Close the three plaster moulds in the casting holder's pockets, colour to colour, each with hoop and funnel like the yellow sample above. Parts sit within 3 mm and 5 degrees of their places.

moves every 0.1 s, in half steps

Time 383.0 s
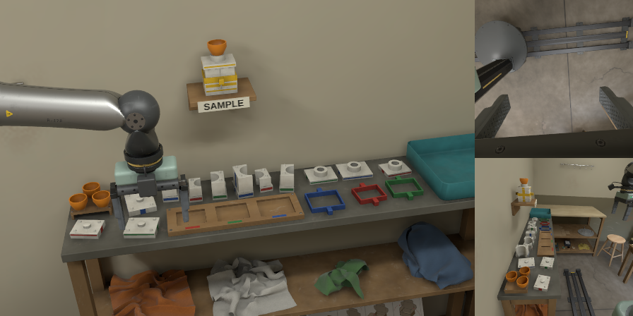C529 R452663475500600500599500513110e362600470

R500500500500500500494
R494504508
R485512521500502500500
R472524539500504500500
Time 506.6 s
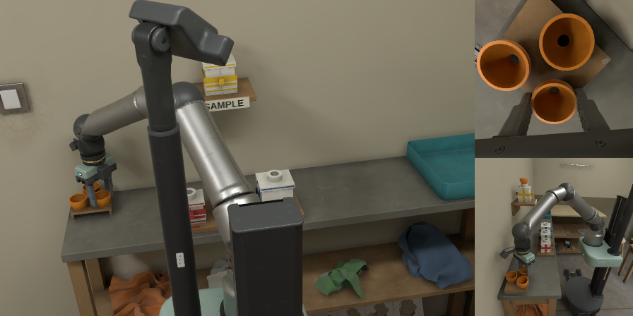C529 R391728599500600500559500580051e463635555

hold
R500490500
R500470500
R507454498
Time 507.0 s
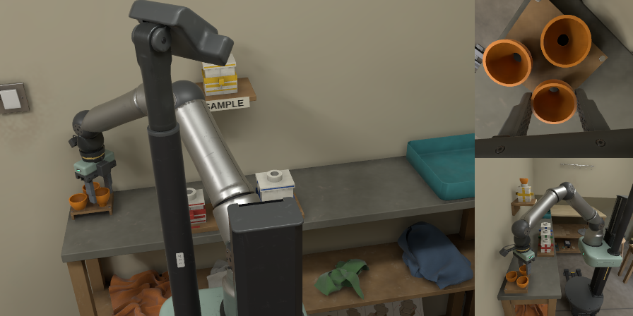C529 R391723599500600500559500580051e463634554

R519444494
R544444487e544456480
R573446479e564442470
R595452475e575434455
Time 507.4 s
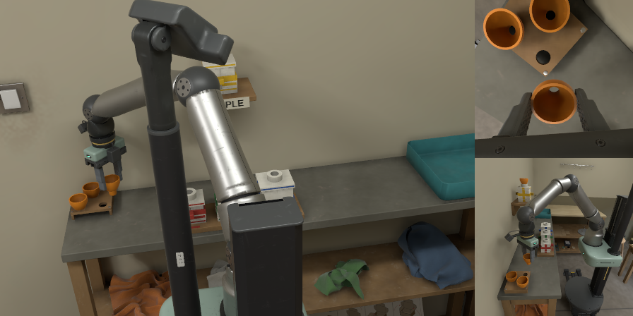C529 R403711595499600500559500580051e472624549

R606458471e576436444
R612464468e574440435
R615470468
R615476468
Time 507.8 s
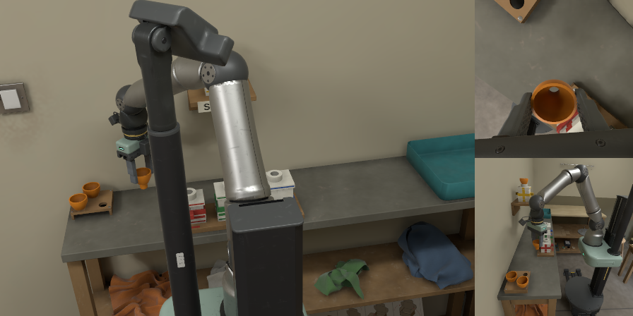C529 R428704589499600500559500580051e489611535

R616482466
R610486469
R599494473
R577498479
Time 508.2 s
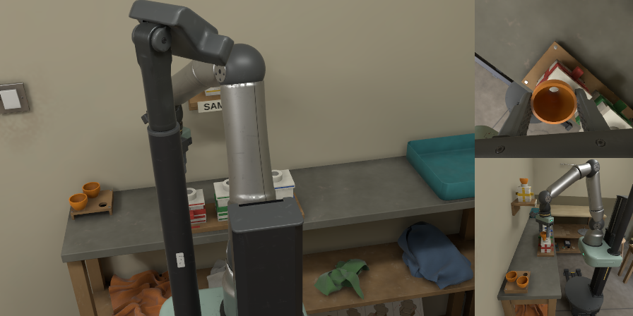C529 R451702582499600500559500580051e497602517

R555500486
R530502492
R512502497
hold
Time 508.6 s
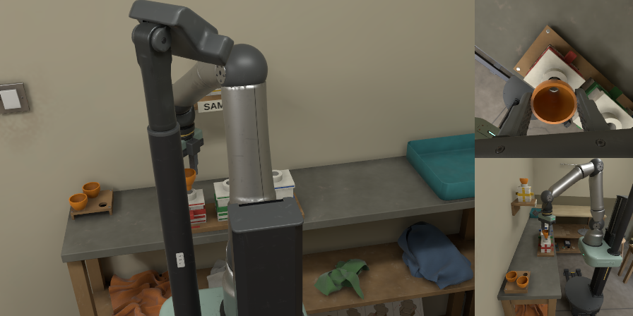C529 R457702581500600500559500580051e498601512

hold
hold
R499510502
R499520502
R499524502
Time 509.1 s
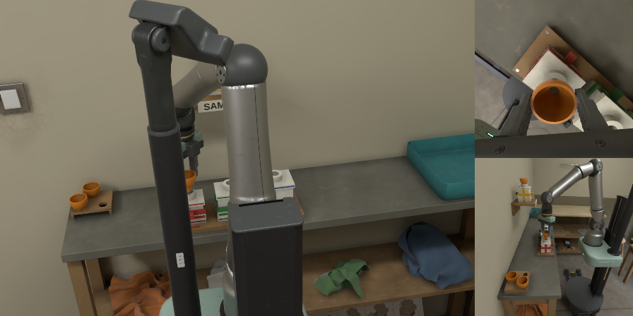C529 R456704581500600500559500580051e498601513

R500524500
R502522501
R500518500
R500512500
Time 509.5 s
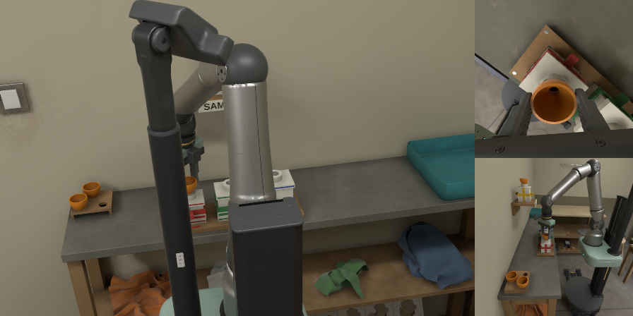C529 R456709581500600500559500580051e498602516

hold
hold
R500500500
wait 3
R500500500500500500515
hold
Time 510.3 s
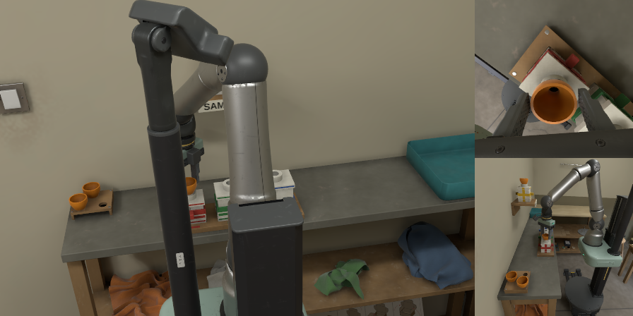C529 R456709581500600500559500580066e498602517

hold
hold
R500494500
R500476500
R494464501
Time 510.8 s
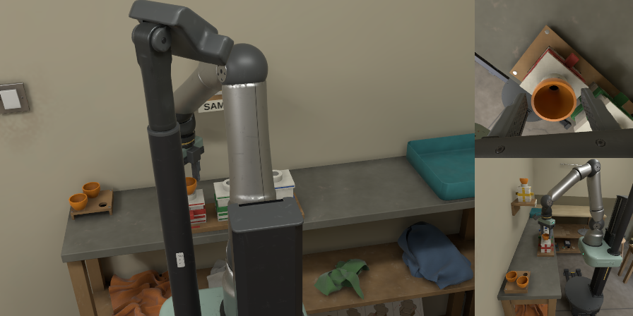C529 R456707581500600500559500580066e498602515

R480464503500506500500
R460476508500512500500
R430496511500520500500
R407512516500526500500
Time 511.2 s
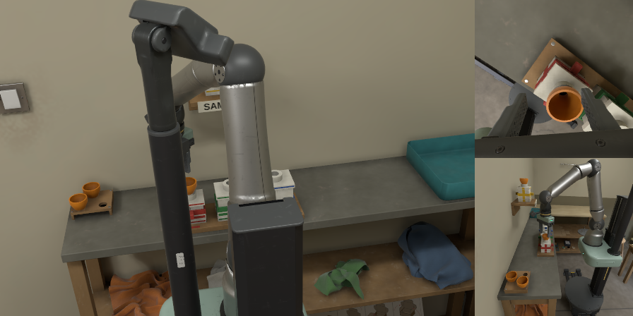C529 R447702582500600500567500575066e496603518

R391520520500530500500
R384522519500532500500
R380522519502534501500
R381522520502534501500
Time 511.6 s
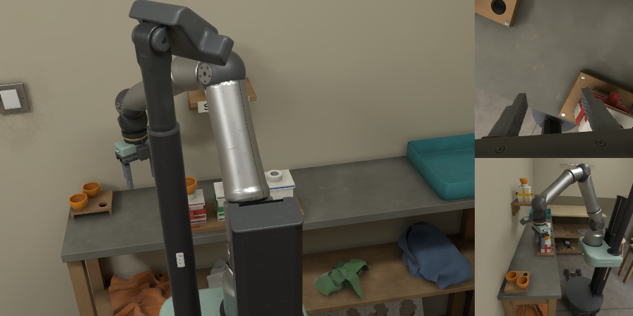C529 R422706587500600500583500556066e485610534

R381522520502532501500
R381522520500532500500
R383520518500534500500
R387520519502532501500
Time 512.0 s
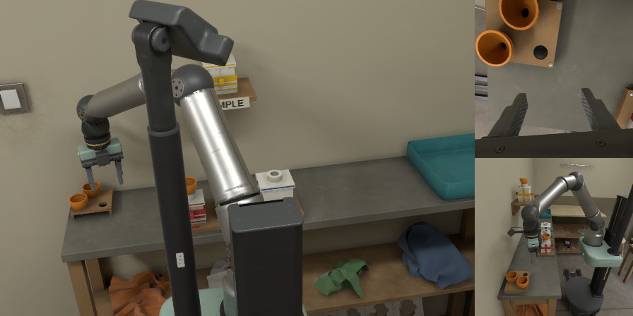C529 R396711591501600500594499534066e467623544

R398520517502528501500
R418516514500522503500
R443510510500516503500
R467504508502510501500
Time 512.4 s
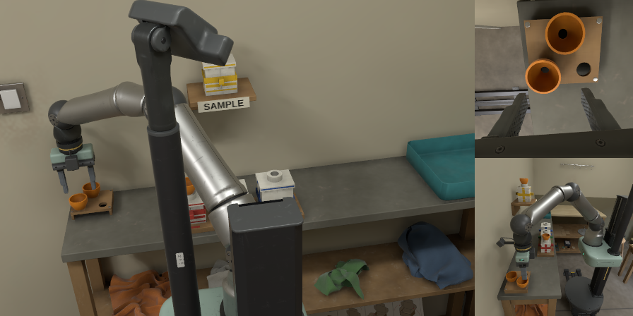C529 R378715594500600500599500516066e452635548

R485502504
hold
R500500500500500500500
hold
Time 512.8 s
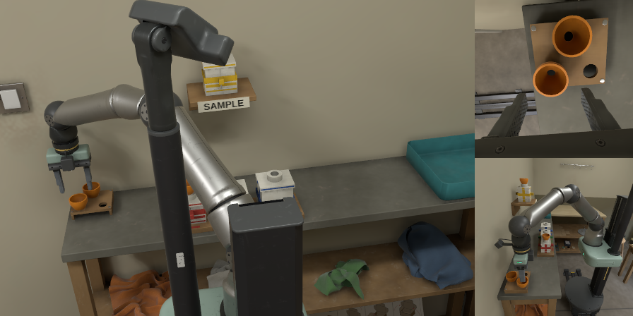C529 R376715594500600500599500515066e451636548

hold
R496516505e501512513
R493532512e494524518
R495542514
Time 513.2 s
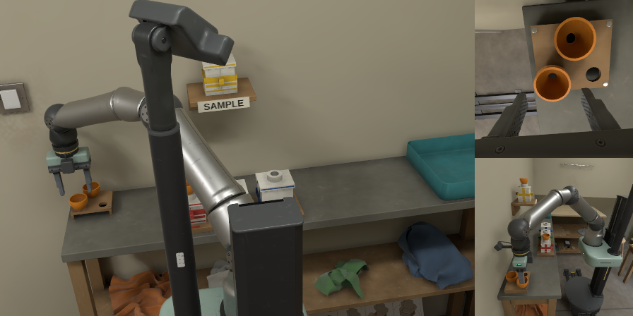C529 R375718596500600500599500515066e450639550

R495544506499500502500
R498540503
R500532503
R500516500
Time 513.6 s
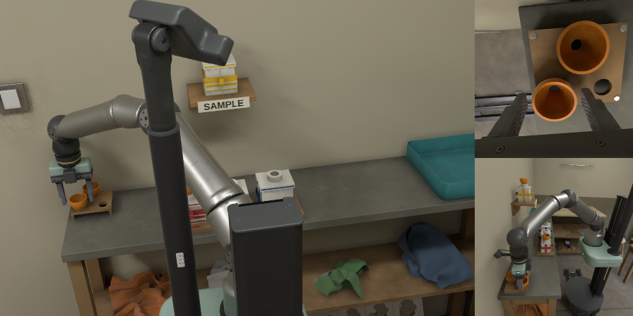C529 R374727597500600500599500515066e449642552

hold
hold
R500500500
R500500500500500500476
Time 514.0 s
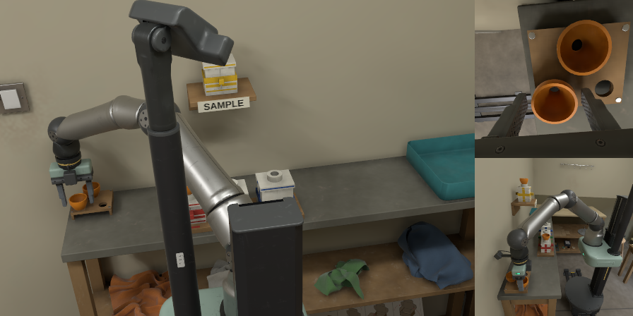C529 R374728596500600500599500515063e449643552

hold
hold
hold
R500496500
R500482500
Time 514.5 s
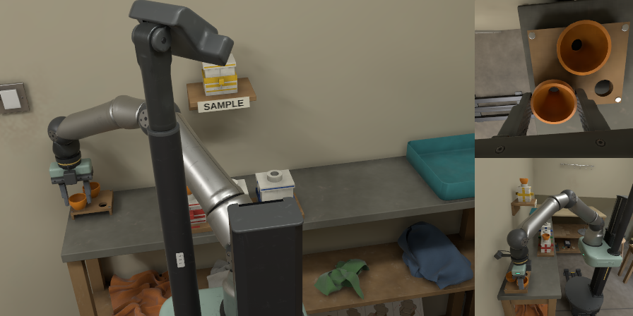C529 R374727596500600500599500515051e449642552

R503466500
R514458495
R530454492
R555450486
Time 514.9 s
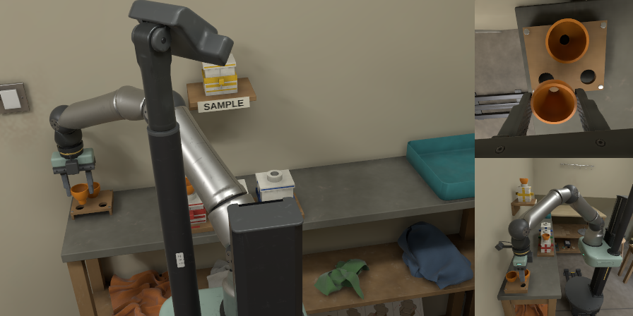C529 R378719596500600500599500515051e452637550

R575448478
R590444474
R597442472
R602446473
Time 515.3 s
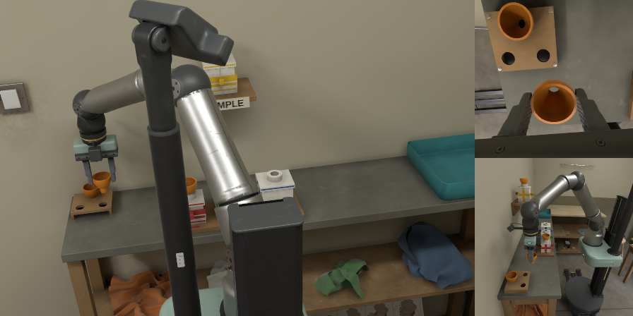C529 R399705590499600500599501515051e468620541

R605452475
R607456479
R610460479
R611466480
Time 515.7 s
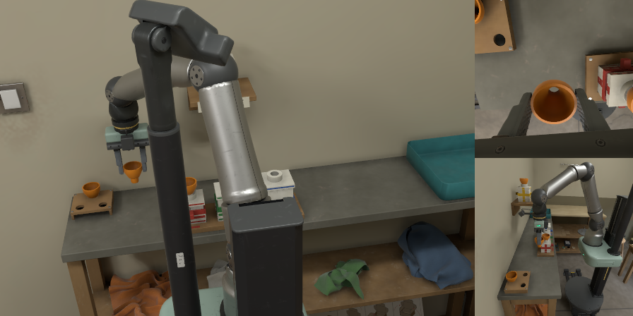C529 R423696585499600500599501515051e483608527

R612470483
R614476487
R617480489
R616490493
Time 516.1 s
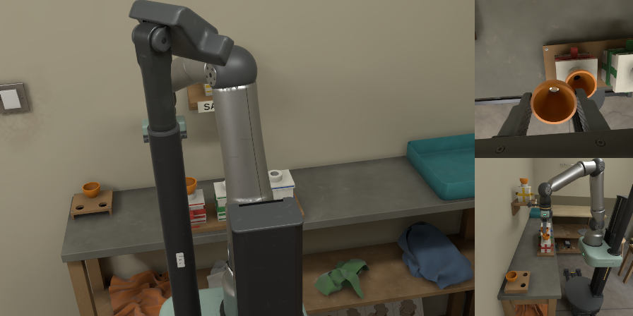C529 R449691582499600500599501515051e493601511

R618500497
R616512503
R613520508
R598526512
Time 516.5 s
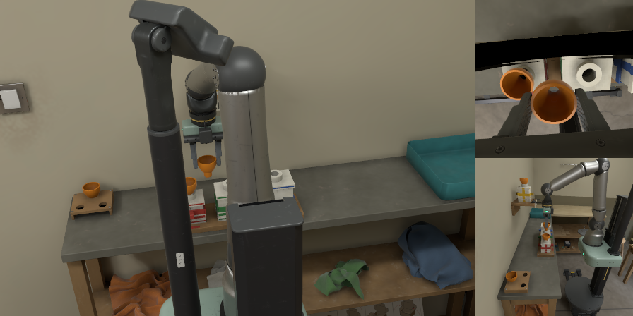C529 R474694583499600500599501515051e497599504

R582526510
R557520510
R537514507
R519508504
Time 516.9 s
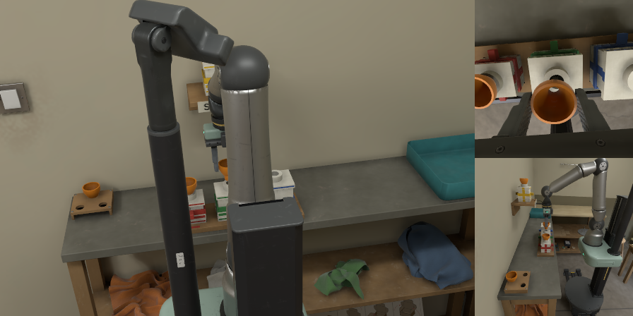C529 R485698585499600500599501515051e499599505

hold
hold
hold
R499510502
R499520502
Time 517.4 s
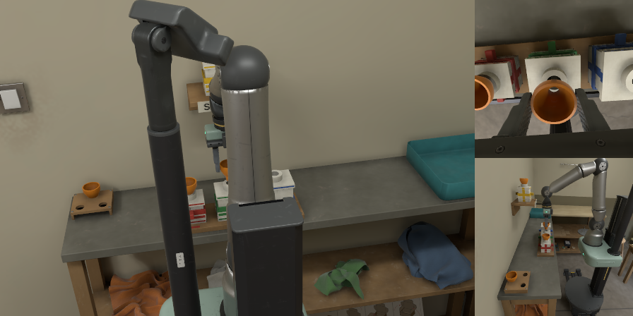C529 R485699585500600500599500515051e499600506

R499524502
R500524500
R500524500
R500520500
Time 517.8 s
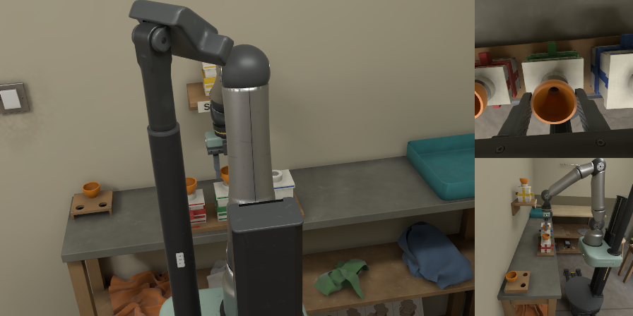C529 R485705585500600500599500515051e499600508

R500512500
hold
hold
R500502500500500500515
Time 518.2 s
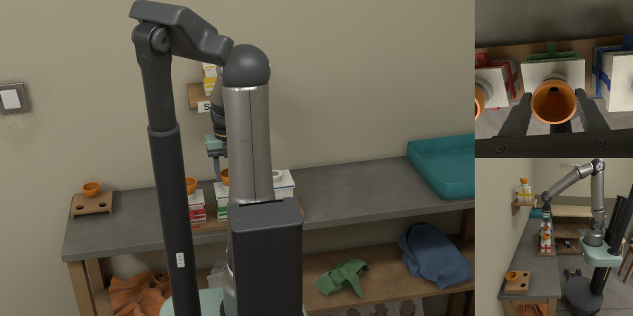C529 R485706585500600500599500515051e499600509

hold
hold
hold
R500490500
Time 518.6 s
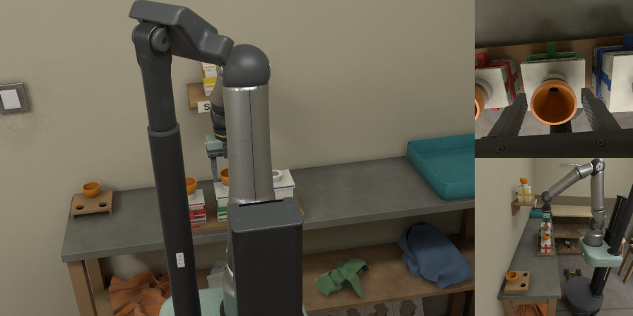C529 R485706585500600500599500515066e499600509

R500470500
R488460499
R471460496
R444472496503500500500
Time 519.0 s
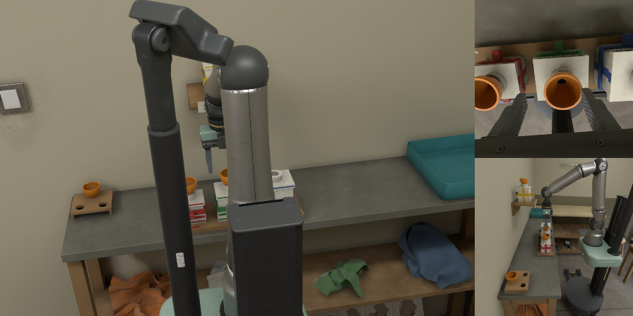C529 R481698585500600500599500514066e498600505

R414486499504500501500
R393498504506500499500
R384504507507500500500
R380504509509500501500
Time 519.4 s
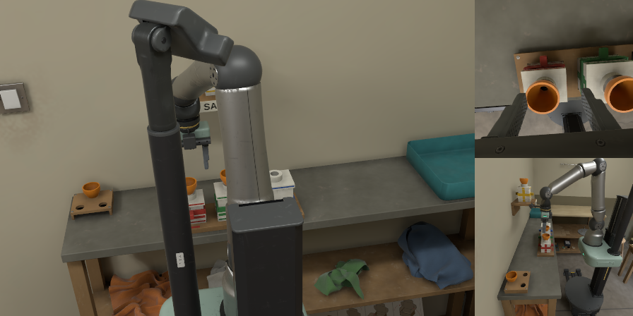C529 R457698585500600505599499515066e495600508

R380506509510500503500e481512543
R379508510510500503500
R381510514509500501500
R380514521508500503500
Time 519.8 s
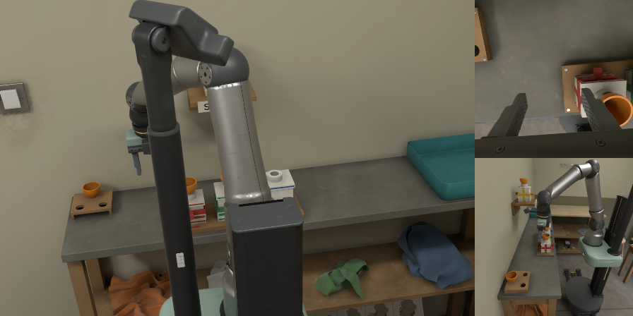C529 R430700588499599512599499514066e489604519

R383520528508500503500
R388524535509500501500
R389530540507500500500
R394534546506500502500
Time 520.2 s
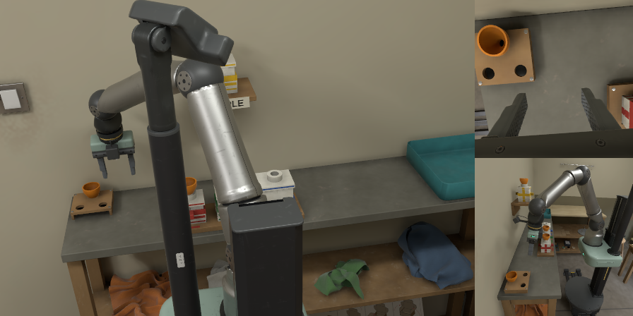C529 R405705596499599517599499514066e476613534

R398538552506500502500
R408538552
R419536550504500501500
R439528542
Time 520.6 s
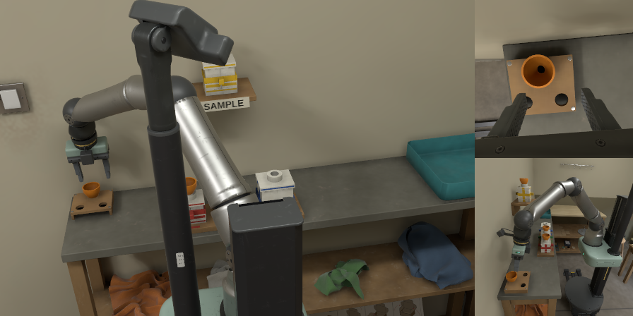C529 R385713606498598519599499514066e459628545

R459520529503498502500
R477510518
R491504509
hold
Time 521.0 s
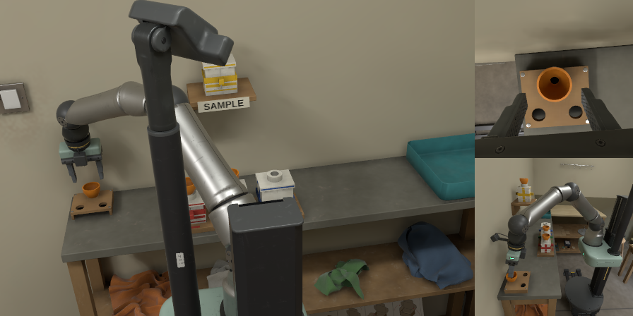C529 R381715610497598520599500515066e454634548

R502500501
hold
hold
R500516503
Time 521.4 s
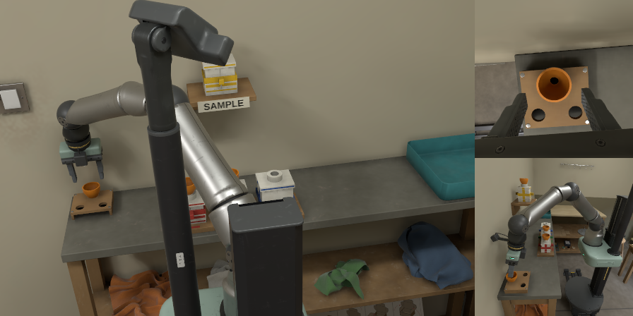C529 R381715610497598521599500515066e455634548

R499534504
R500542507
R499540509
R500538507e497518515
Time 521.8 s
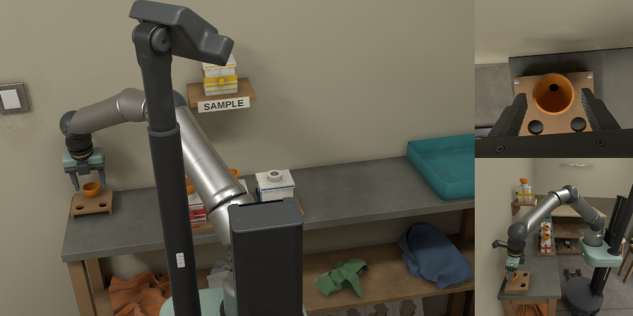C529 R381725611497598520599500514066e453637550

R500530507e498516513
R501516506e498508506
Re499502502
hold
hold
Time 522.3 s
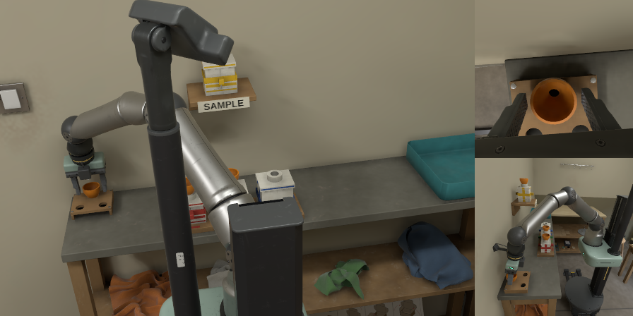C529 R381728612497598521599500515066e453639552

R500500500500502500476
hold
hold
hold
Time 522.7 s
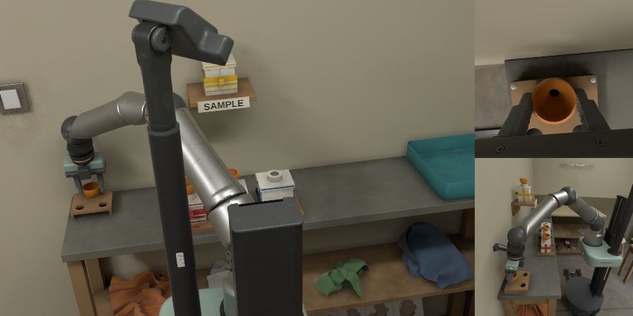C529 R381728612497598521599500514051e452639552

R500496500
R500480500
R502464497
R512462487
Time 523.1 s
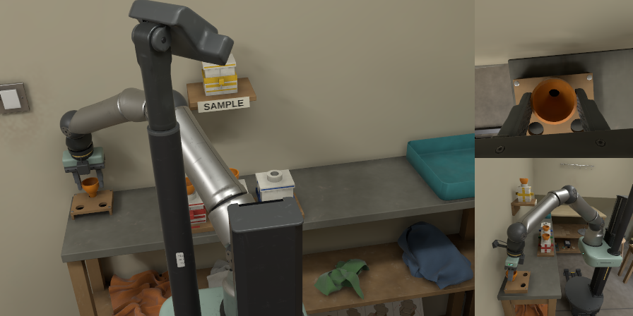C529 R381723612497598521599500514051e453637551

R524466473
R544466453
R563466437
R582462431
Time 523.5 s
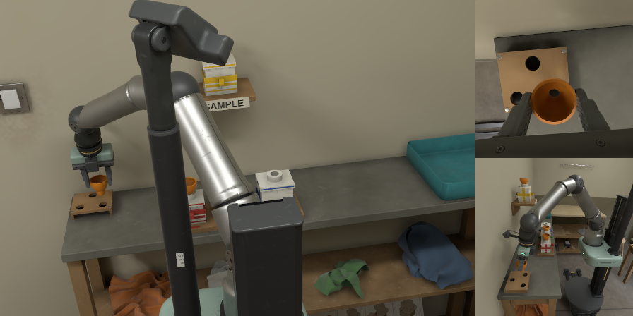C529 R392715600497598521599500514051e462625543

R592460436
R603458451
R611460470
R616460483
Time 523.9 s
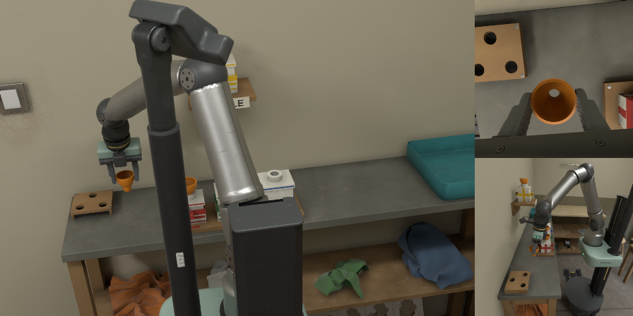C529 R416706591497598521599500514051e478609529

R616458491
R615458495
R617458496
R617458496
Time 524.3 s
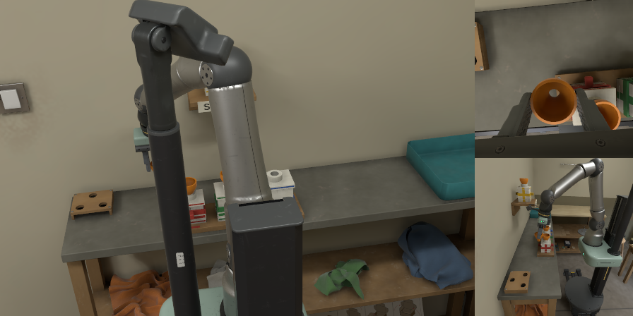C529 R441697590497598521599500514051e490602513

R617458496
R617460496
R617460496
R615460495
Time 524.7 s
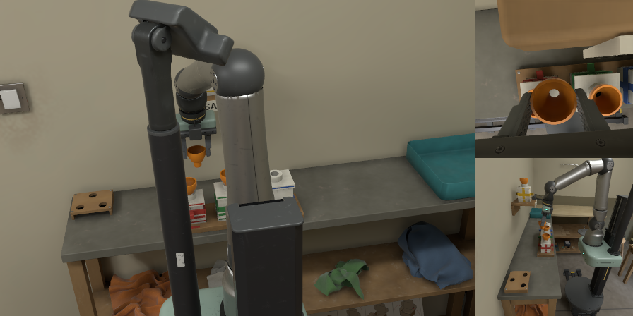C529 R467688589497598521599500514051e496598498

R615462495
R618472497
R620488499
R619510500
